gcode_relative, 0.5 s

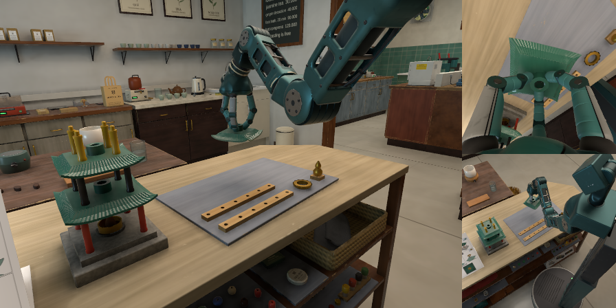R 482 -324 191, 0 -1 -100, -94 35 -1, 25, tips 0 -20 151, 18 11 152, -18 10 152. Base. Camera 164 429 360, 40 -87 -30, -91 -40 -4

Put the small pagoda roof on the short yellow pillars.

G91 G1 X34.6 Y101.0 Z52.4 A0.0 B0.1 C16.5 S9.7
